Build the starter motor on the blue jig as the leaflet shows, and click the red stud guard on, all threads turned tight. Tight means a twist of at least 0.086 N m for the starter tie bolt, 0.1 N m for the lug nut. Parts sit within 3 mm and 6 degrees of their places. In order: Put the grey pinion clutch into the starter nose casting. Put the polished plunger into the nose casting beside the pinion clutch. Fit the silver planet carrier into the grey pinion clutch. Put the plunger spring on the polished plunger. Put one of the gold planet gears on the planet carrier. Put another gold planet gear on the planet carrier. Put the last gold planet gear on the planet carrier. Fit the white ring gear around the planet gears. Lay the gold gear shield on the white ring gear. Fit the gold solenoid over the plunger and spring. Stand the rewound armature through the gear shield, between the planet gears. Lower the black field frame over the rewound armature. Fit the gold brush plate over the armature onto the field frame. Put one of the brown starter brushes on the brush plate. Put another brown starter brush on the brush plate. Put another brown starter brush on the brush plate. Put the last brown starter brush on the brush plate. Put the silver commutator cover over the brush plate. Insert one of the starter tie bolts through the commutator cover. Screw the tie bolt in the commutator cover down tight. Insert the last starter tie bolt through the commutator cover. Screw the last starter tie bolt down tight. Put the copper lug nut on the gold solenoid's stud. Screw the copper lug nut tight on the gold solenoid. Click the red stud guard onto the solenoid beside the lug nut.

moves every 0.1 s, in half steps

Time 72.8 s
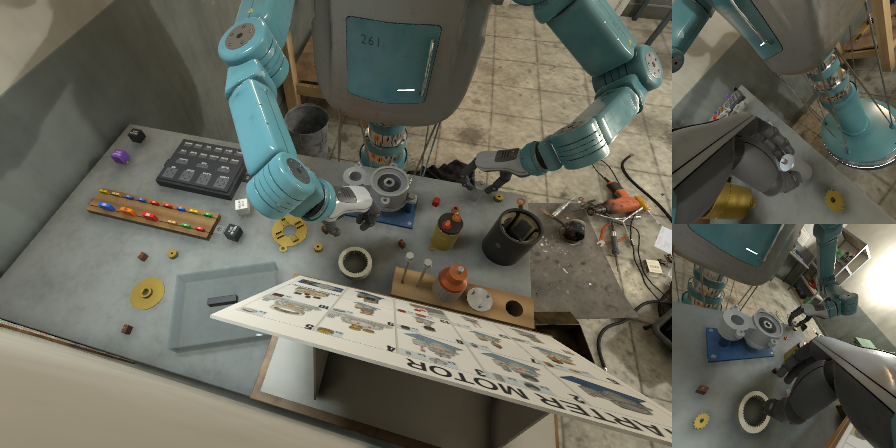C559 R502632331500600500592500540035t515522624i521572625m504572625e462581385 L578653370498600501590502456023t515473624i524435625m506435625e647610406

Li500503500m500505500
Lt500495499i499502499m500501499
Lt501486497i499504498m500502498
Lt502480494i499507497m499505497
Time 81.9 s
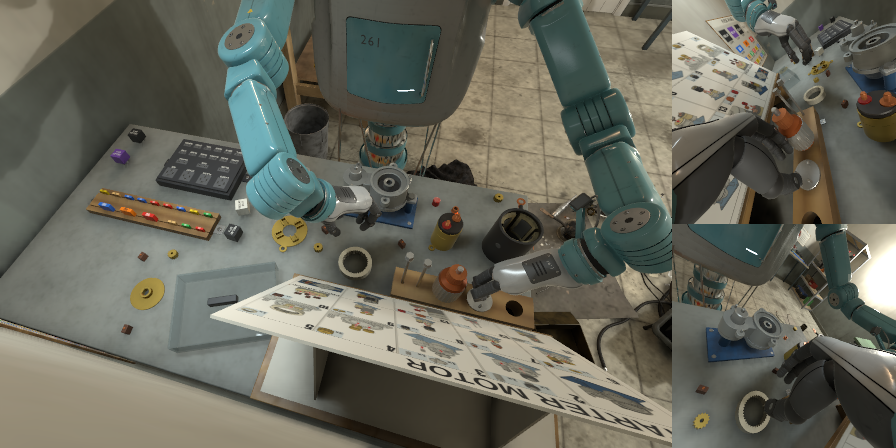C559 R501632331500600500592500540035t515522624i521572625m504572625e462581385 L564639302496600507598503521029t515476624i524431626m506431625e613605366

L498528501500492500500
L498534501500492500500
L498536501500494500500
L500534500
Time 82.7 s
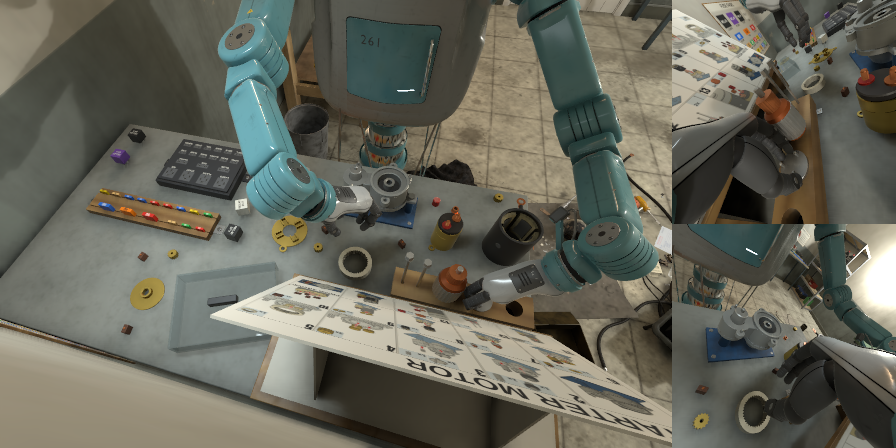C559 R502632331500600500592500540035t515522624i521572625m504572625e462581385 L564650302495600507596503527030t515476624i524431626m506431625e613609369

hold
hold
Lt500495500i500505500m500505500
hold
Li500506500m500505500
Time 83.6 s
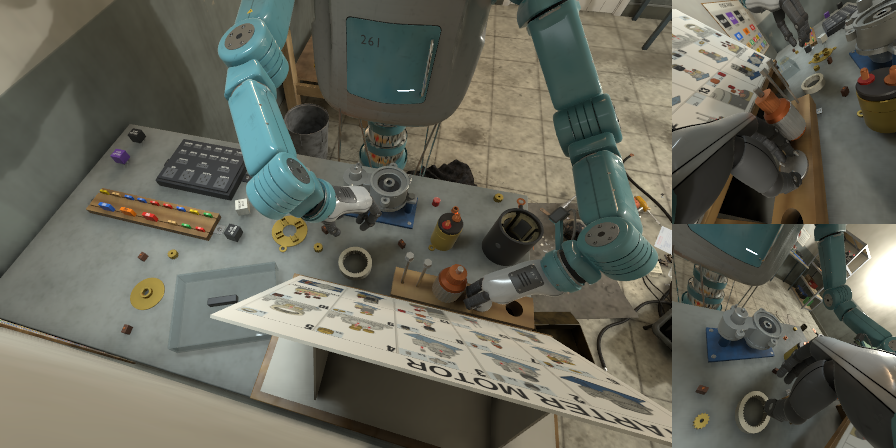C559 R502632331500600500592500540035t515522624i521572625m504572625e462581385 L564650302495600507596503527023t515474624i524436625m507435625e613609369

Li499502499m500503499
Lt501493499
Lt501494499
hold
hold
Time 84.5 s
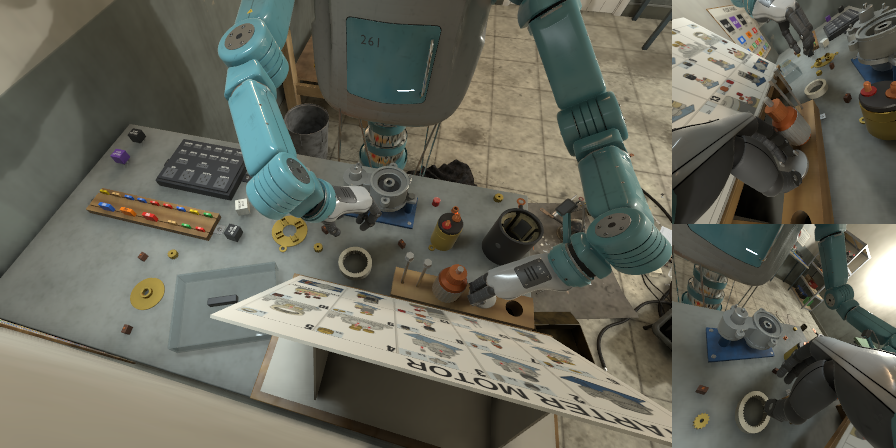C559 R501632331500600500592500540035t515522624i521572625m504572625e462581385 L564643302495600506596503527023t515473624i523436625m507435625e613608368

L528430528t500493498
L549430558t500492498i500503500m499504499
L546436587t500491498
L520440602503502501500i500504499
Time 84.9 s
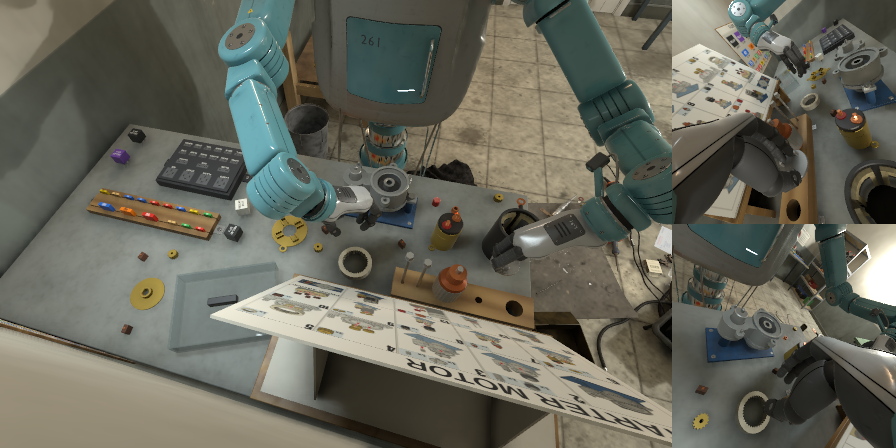C559 R502632331500600500591500540035t515522624i521572625m504572625e462581385 L572629315496600506596503527022t515472624i523436625m506434625e625606374

L475450602
L437460592m500505498
L410474584
L398482577501502502500
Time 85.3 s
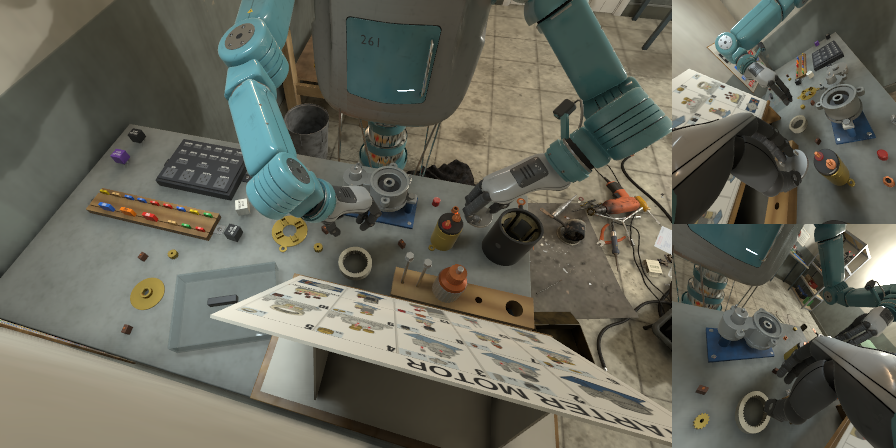C559 R502632331500600500592500540035t515522624i521572625m504572625e462581385 L561622332496600507596502526022t515472624i523437625m506434625e629608378

L394490574
L394496574500502500500
L397502579500502500500
L404508580
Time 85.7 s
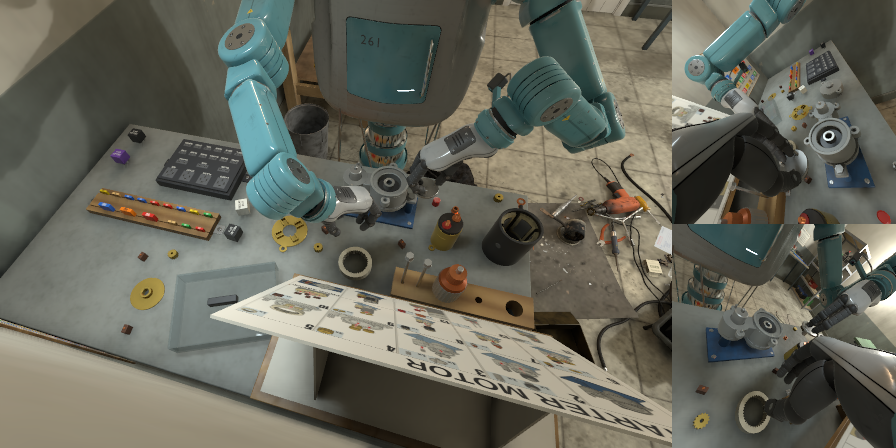C559 R501632331500600500592500540035t515522624i521572625m504572625e462581385 L537621350496600506597502525022t515472624i523437625m507435625e619613375

L420518576501502502500
L438524567
L460530549
L478528531t499492498
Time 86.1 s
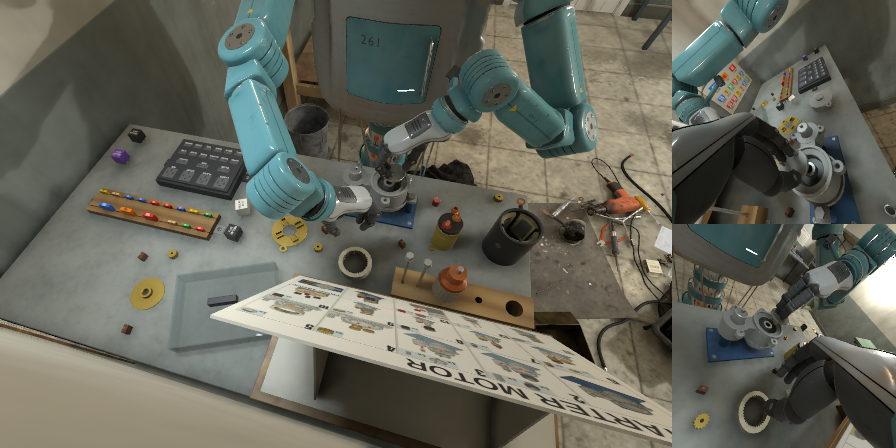C559 R501632331500600500592500540035t515522624i521572625m504572625e462581385 L526626362496600506597502524022t515472624i523437625m507435625e610618375

L491518513
L497508504
hold
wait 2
L502500499
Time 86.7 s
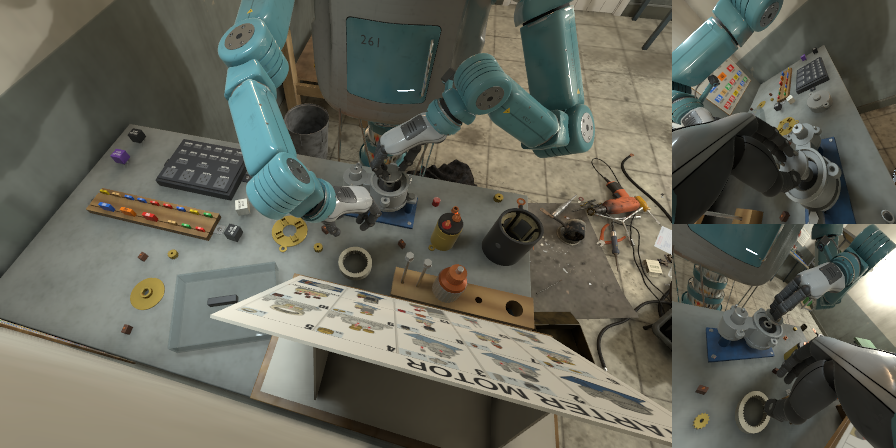C559 R502632331500600500592500540035t515522624i521572625m504572625e462581385 L525628363496600507597503524022t514472624i523437625m507434625e609620377

L504502500503498501500
L503504501
L503504501
L500504500
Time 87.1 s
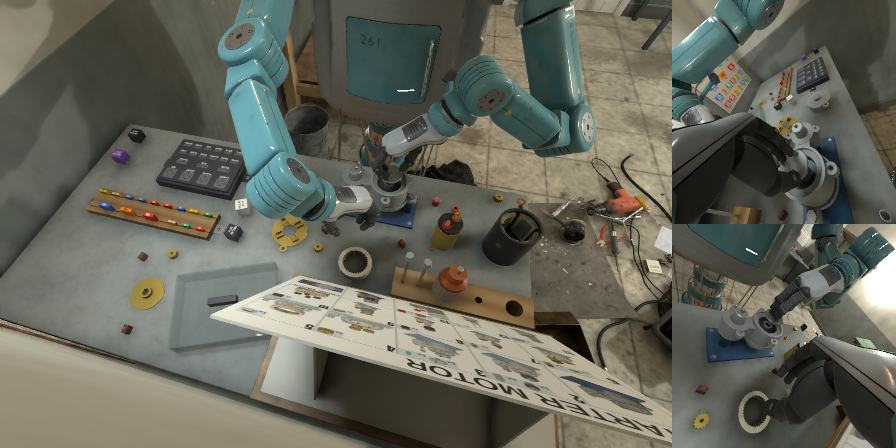C559 R502632331500600500592500540035t515522624i521572625m504572625e462581385 L525629363495600508597503525022t514472624i523437625m507434625e610620377

L500504500
L500506500
L500506500
L500506500
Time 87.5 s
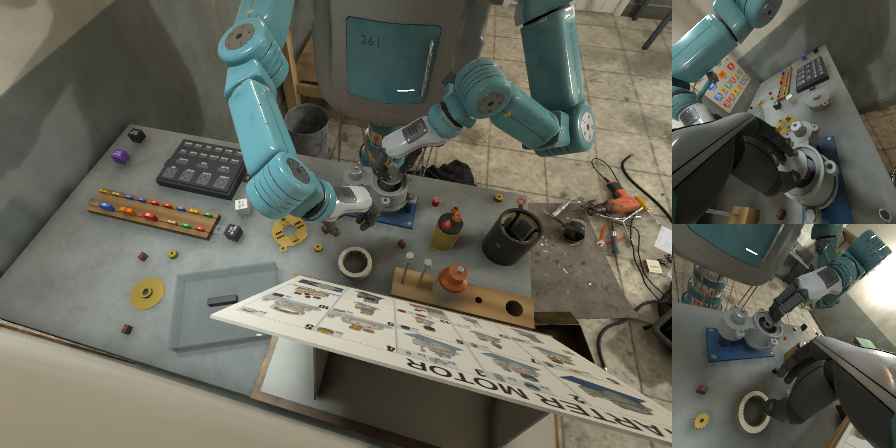C559 R502632331500600500592500540035t515522624i521572625m504572625e462581385 L525630363495600508597503525022t514472624i523437625m507434625e611621378

L500508500
L500512500
L500512500
L501512502
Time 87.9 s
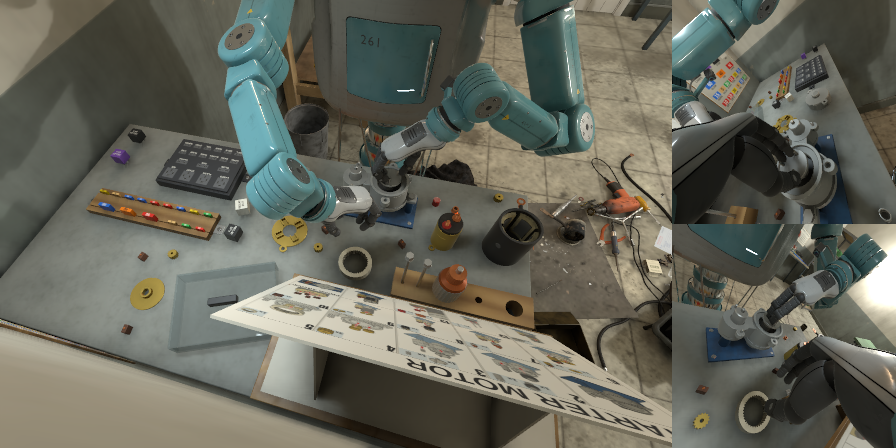C559 R501632331500600500592500540035t515522624i521572625m504572625e462581385 L525632363495600508597503525022t514472624i523437625m507434625e611621379

L500512500
L500510500
L502508499i501502500
L500506500
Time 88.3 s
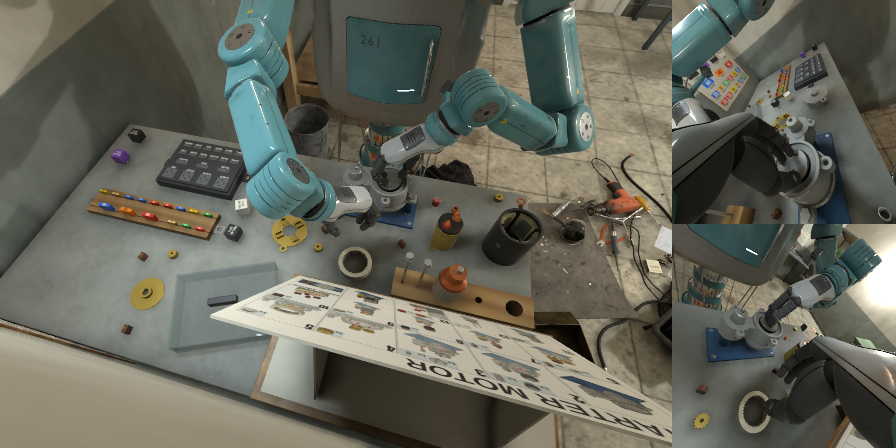C559 R502632331500600500592500540035t515522624i521572625m504572625e462581385 L525634363495600508597503525022t514472624i523436625m507434625e612622380

L500504500
L501504502
hold
hold
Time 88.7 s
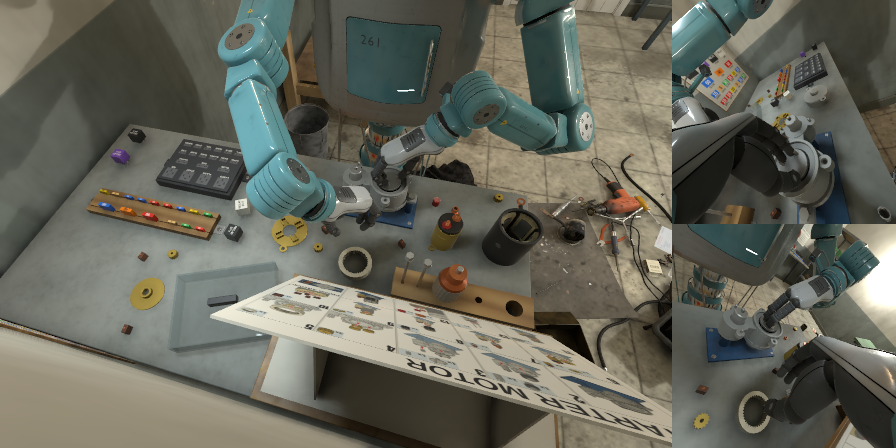C559 R501632331500600500592500540035t515522624i521572625m504572625e462581385 L525635363495600508597503525022t514472624i524436625m507434625e612622381

Lt500494499m499504499
Lt500498500i500501500m500501500
Lt500501500i500499500m500499500
Lt500501500i500498500m500499500
Lt500502500i500498500m500498500
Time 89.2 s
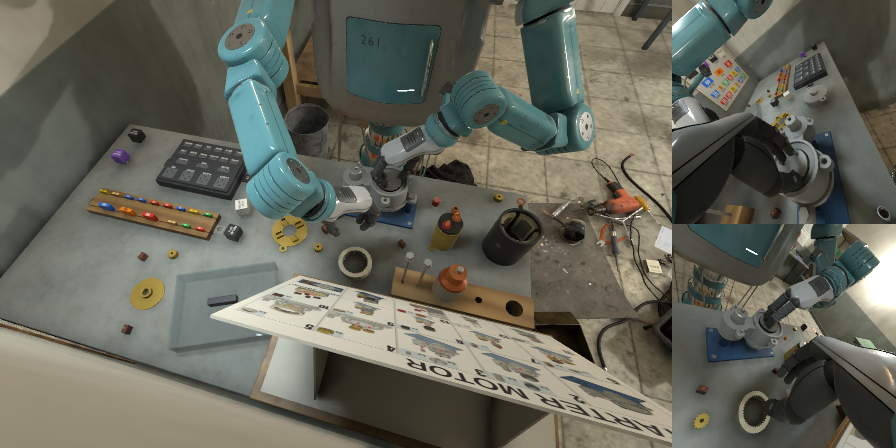C559 R502632331500600500592500540035t515522624i521572625m504572625e462581385 L525635364495600508597503525024t514474624i524435626m507433625e612622381

Lt500502500i500497500m500498500
Lt500503500i500496500m500496500
Lt500502500
Li500499500m500497500
Lm500498500
L499498498t501498500i500501500m500502500
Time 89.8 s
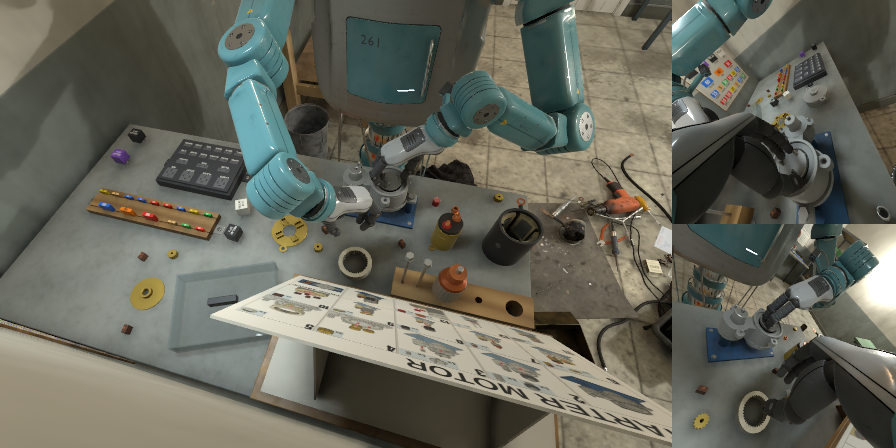C559 R502632331500600500592500540035t515522624i521572625m504572625e462581385 L526635364495600508597503525032t514477624i524431626m507429625e612622381

L499484498t501496500i500502500m500502500
L502468504500504500500t502492499i499504499m500503499
L514450520497520499500t501491498i499505499m500504499e497482481
L528442537496540500500t500502500i500499500m500501500
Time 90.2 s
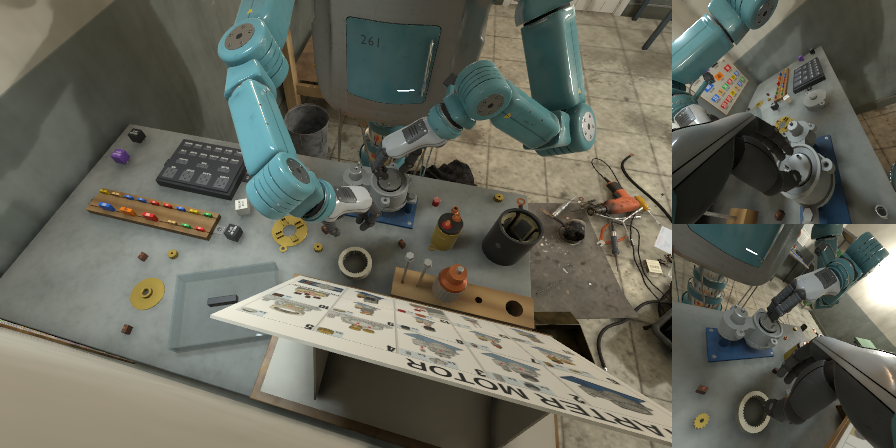C559 R501632331500600500592500540035t515522624i521572625m504572625e462581385 L527629365496600507598503520021t515470623i523435625m507432624e611620378

L546462560494554501500m500500501
L558496574494560501500
L553542569496564502500
L540578552496564502500
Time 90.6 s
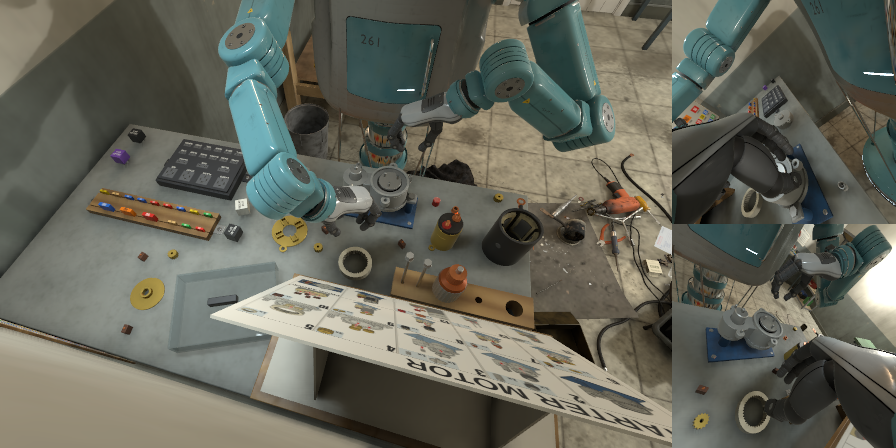C559 R502632331500600500591500540035t515522624i521572625m504572625e462581385 L537627378497600504598504479027t515474624i524432625m507432625e620618380

L523592531496558502500
L513586516496548502500
L505566506499536503500e496516518
L504546503499526503500
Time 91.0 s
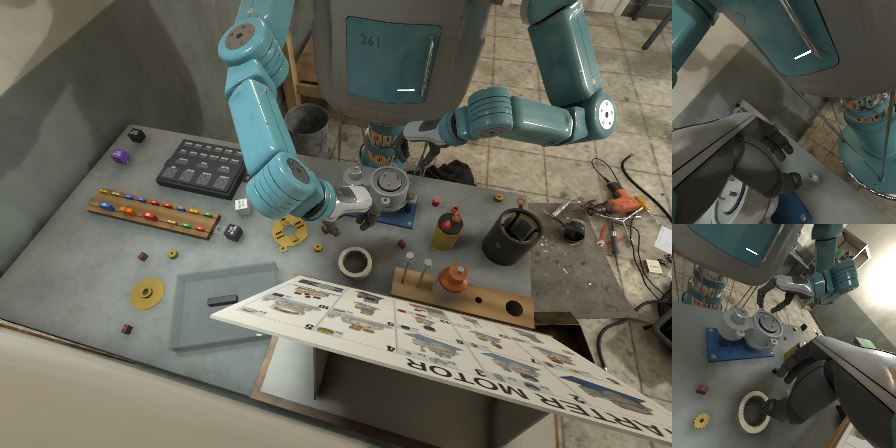C559 R501632331500600500592500540035t515522624i521572625m504572625e462581385 L540644382496600503584505446027t515475624i524432625m507432625e623621387

L500524500498514501500
L500508500
hold
hold
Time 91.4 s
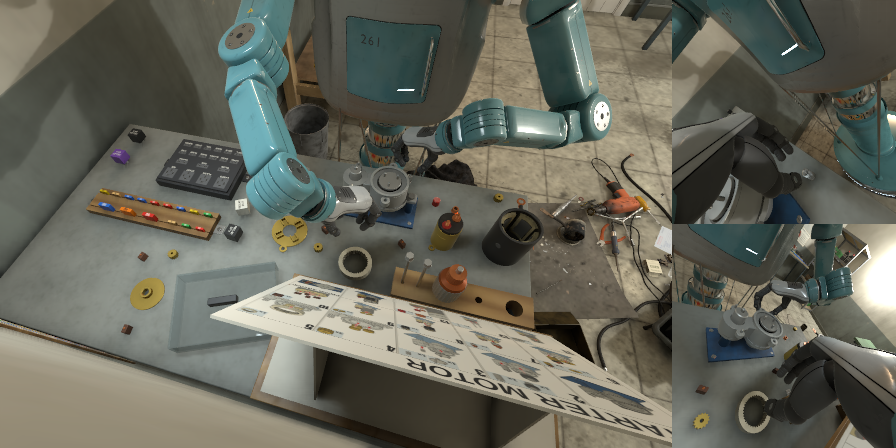C559 R502632331500600500592500540035t515522624i521572625m504572625e462580385 L540647383496600503581505441027t515475624i524432625m507432625e623622387

L500508500
L500516500
L500528500
L500534500t500498500i500502500m500503500
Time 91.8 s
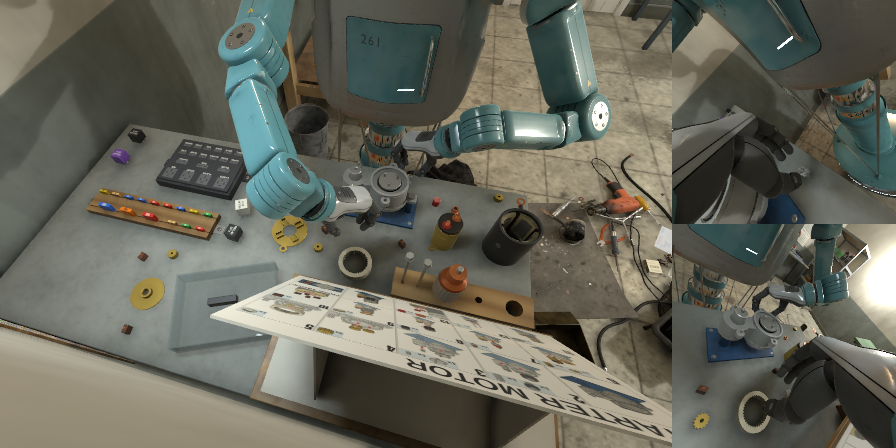C559 R502632331500600500592500540035t515522624i521572625m504572625e462581385 L540651383496600503581505441027t515475624i524432625m507432625e623623388

L500536500t501498500i500501500m500501500
L500534500t501493499i500503499m500503499
L500528500t500501500i500501500m500501500
L500520500t500498500i500502500m500502500
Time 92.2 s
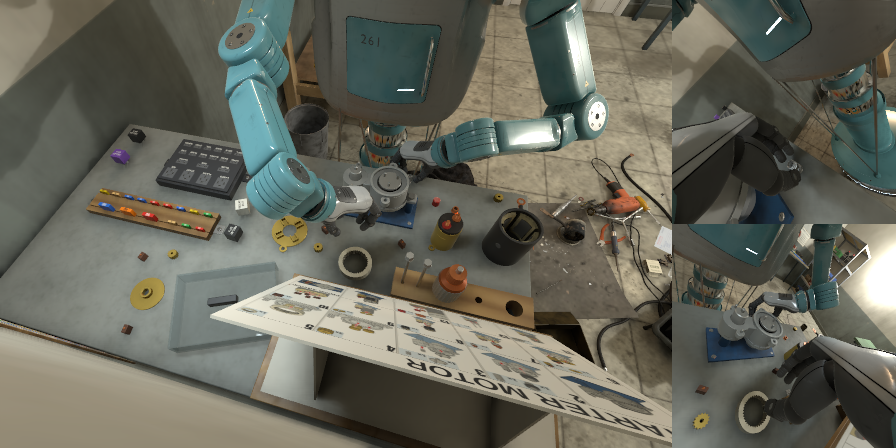C559 R502632331500600500592500540035t515522624i521572625m504572625e462581385 L540658383496600503581505441022t515471624i524434625m507435625e623624391

Lt500501501i500500501
Lt500499500
L500500500t500494499i500503499m500503499
Lt499500500i500501500m500499500
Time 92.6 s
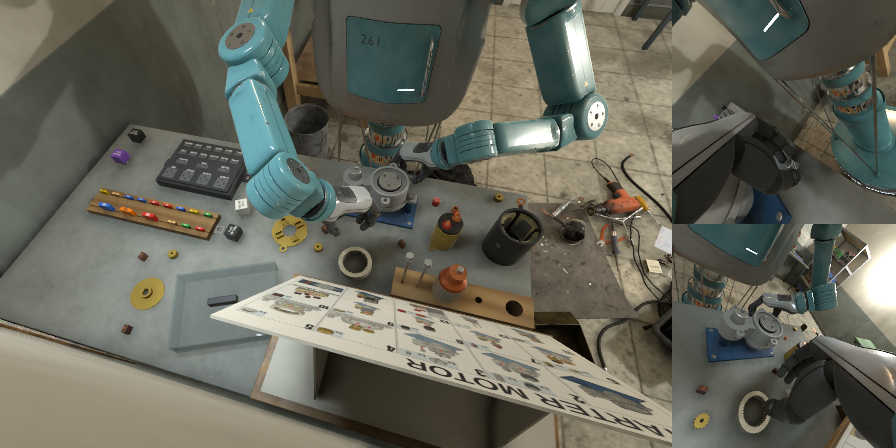C559 R502632331500600500592500540035t515522624i521572625m504572625e462581385 L540659383496600503581505441017t515469624i524436625m507437625e623624391

Lt500501500m500499500
Lt500498501i500504501m500504501
Li500505500m500504501
Lt500496500i500507499m500505500
Lt500495500i500507500m500506500
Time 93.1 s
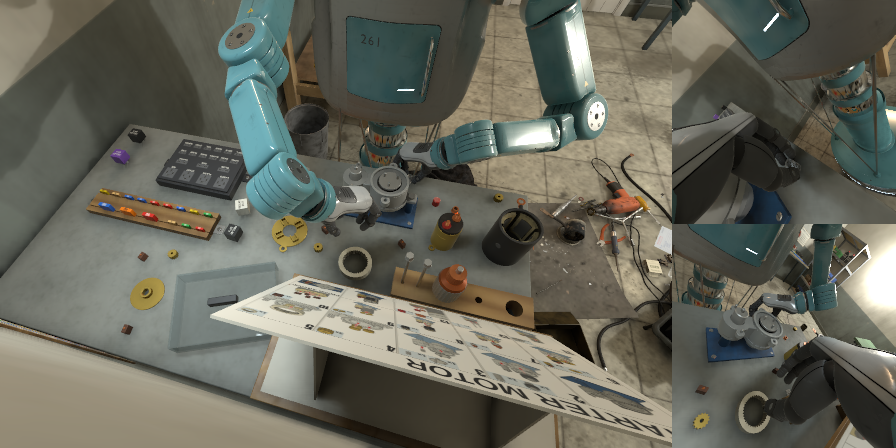C559 R502632331500600500592500540035t515522624i521572625m504572625e462581385 L540659383496600503581505441011t515467625i524441626m507440626e623624391

Lt500495500m500506500
Li500506500m500506500
Lt500498499i499503499m500502499
Lt501493498i499504498m500503498
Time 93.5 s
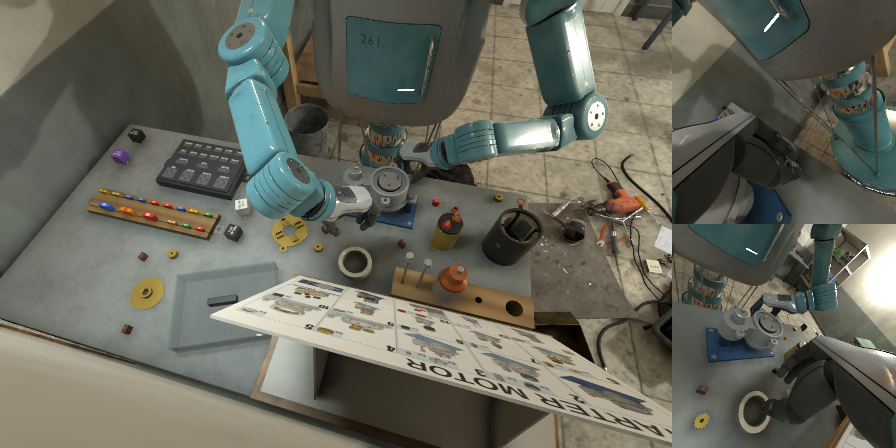C559 R502632331500600500592500540035t515522624i521572625m504572625e462581385 L540658383496600503581505441006t515465625i525445626m507444626e623624391

Lt501489496i498504498m499504497
Lt501488496
L499492503t501488496i499506498m499505498
L497478504
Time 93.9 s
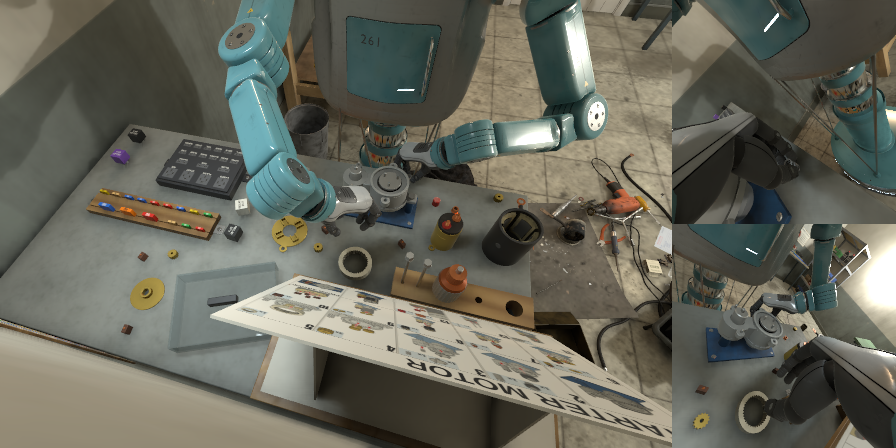C559 R502632331500600500592500540035t515522624i521572625m504572625e462581385 L540658383496600503581505441004t515464624i524445626m506444625e623624391

L485460510
L463444523
L438432533
L423424534
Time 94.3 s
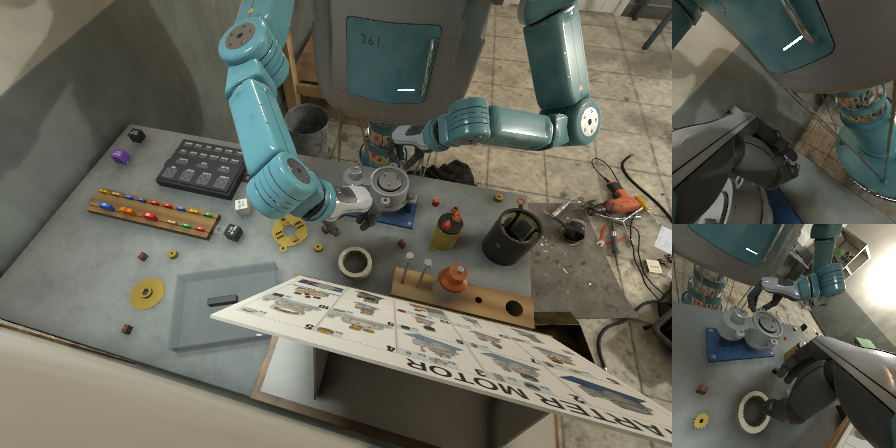C559 R502632331500600500592500540035t515522624i521572625m504572625e462580385 L533647387496600503581505441003t515464624i525445626m506444626e616625386

L414422521500498500500
L411420500
L417424473
L425428446e408460450
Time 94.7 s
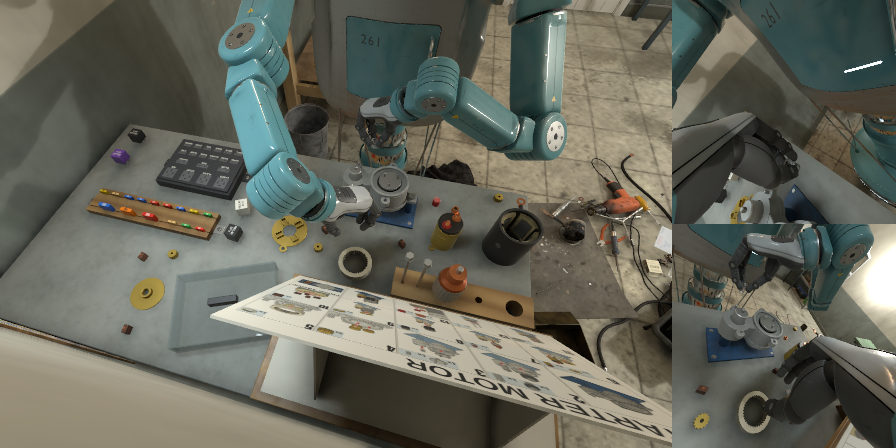C559 R501632331500600500592500540035t515522624i521572625m504572625e462580385 L515631387497600502581504442003t515464624i525445626m506444626e594622375

L442444426501498502500e430458459
L461462419e460458464
L477486429e488458468
L489504447e504470478
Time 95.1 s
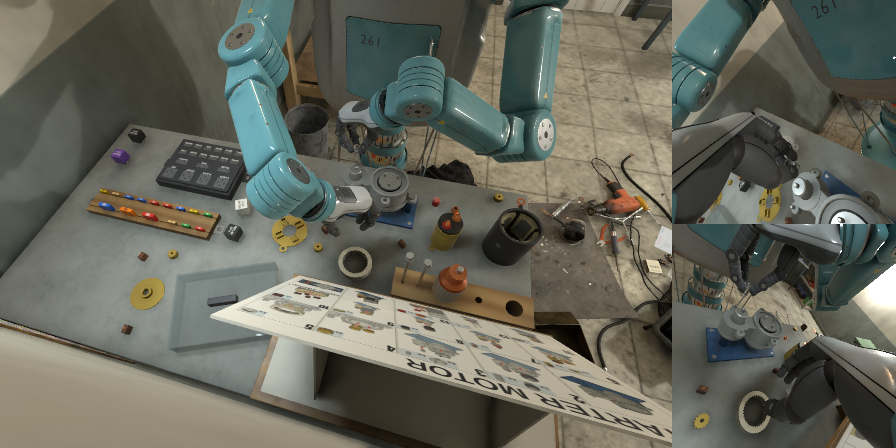C559 R501632331500600500592500540035t515522624i521572625m504572625e462581385 L507623374496600503582505442003t515463624i525445626m506444626e585613367

L495512469e508486489
L500508487e504498498
hold
hold
